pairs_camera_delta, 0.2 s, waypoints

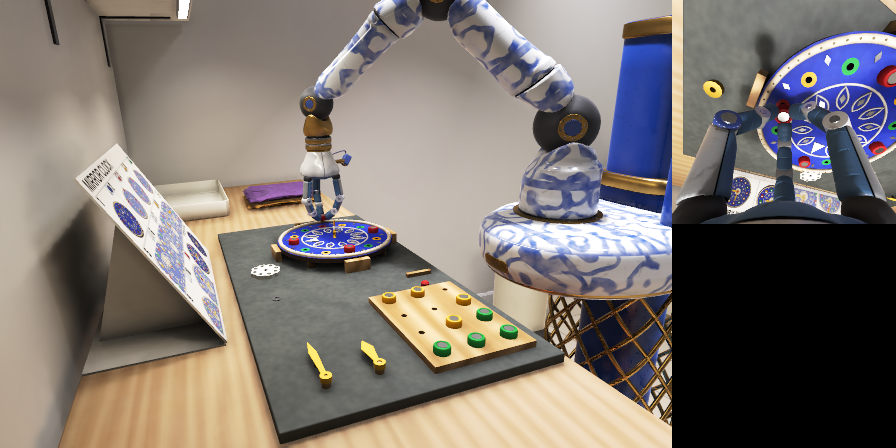R -33 -25 1043, 4 96 29, 27 27 -92, 13, tips 0 -16 146, 13 7 146, -11 7 146. Base. Camera 1176, -4 -95 -29

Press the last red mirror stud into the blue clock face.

position x=+0 y=+8 z=+2 rotation rx=+0.0 ry=+0.0 rz=+0.1 grip=+32 thumb thumb_x=+0 thumb_y=+39 thumb_z=-31 index index_x=-42 index_y=-27 index_z=-48 middle middle_x=+39 middle_y=-26 middle_z=-45 | base forward=+0 left=+0 turn_left=+0.0
